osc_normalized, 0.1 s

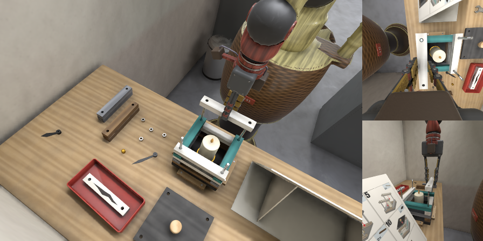R 416 -8 210, 0 -1 -100, 99 10 0, 27. Base. Camera 813 66 695, -48 -27 -83, -60 80 8

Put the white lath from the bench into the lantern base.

[-0.006, 0.002, -0.010, 0.000, 0.000, 0.000, 0.99, 0.000, 0.000, 0.000]
